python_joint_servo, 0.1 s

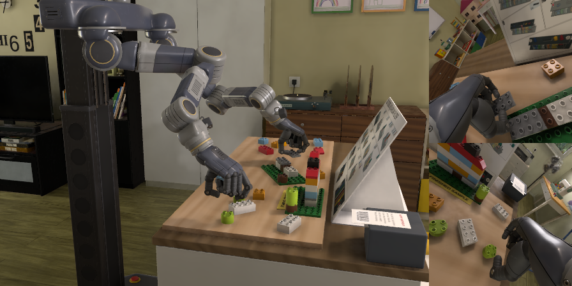R joints -26 80 114 104 -33 -66 -93, 470 -344 70, 0 0 -100, 99 -10 0, 23, tips 16 20 106, 17 73 107, 6 43 74, -9 41 66, -22 39 59. L joints 26 48 -72 80 9 -88 76, 575 156 55, -1 1 -100, -84 -55 0, 16, tips 17 -25 106, 17 -67 107, 6 -44 69, -10 -41 61, -21 -40 55. Torso joints 602. Base. Camera 716 -1287 456, -27 93 -24, 96 28 -1
right.servo_j([-0.453, 1.396, 1.995, 1.818, -0.579, -1.158, -1.625])
right.gripper.move(0.023)
right.move_thumb(0.016, 0.020, 0.106)
right.move_index(0.017, 0.073, 0.107)
right.move_middle(0.006, 0.043, 0.074)
right.move_ring(-0.009, 0.041, 0.066)
right.move_little(-0.022, 0.039, 0.059)
left.servo_j([0.449, 0.837, -1.250, 1.394, 0.156, -1.539, 1.321])
left.gripper.move(0.016)
left.move_thumb(0.017, -0.025, 0.106)
left.move_index(0.017, -0.067, 0.107)
left.move_middle(0.006, -0.044, 0.069)
left.move_ring(-0.010, -0.041, 0.061)
left.move_little(-0.021, -0.040, 0.055)
torso.move(0.602)
base.move(0.000, 0.000, 0.000)

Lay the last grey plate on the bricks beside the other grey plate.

right.move_thumb(0.017, 0.021, 0.107)
right.move_index(0.016, 0.074, 0.108)
left.servo_j([0.306, 0.873, -1.230, 1.341, 0.174, -1.553, 1.364])
left.gripper.move(0.014)
left.move_index(0.017, -0.066, 0.107)
left.move_little(-0.021, -0.040, 0.056)
